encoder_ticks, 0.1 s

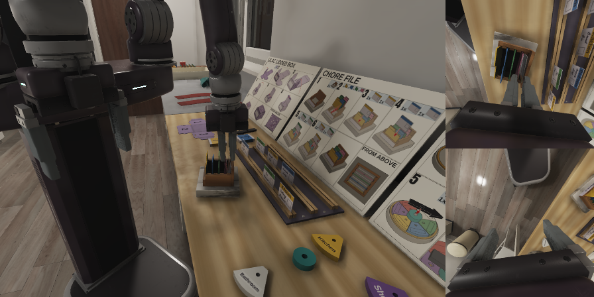R joints -11 14 13 133 0 21 11, 322 -137 979, 0 0 -100, 0 100 0, 94. L joints -7 9 60 97 -7 12 -35, 349 161 863, 2 2 -100, 75 66 3, 13. Torso joints 739. Base. Camera 665 -261 1140, -55 71 -44, 79 62 0
1921,2204,2191,3563,2048,2282,2175,94,1972,2156,2733,3148,1969,2189,1649,13,739,0,0,2048

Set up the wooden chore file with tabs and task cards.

1921,2204,2191,3563,2048,2282,2175,94,1972,2151,2730,3153,1971,2192,1647,13,739,0,0,2048
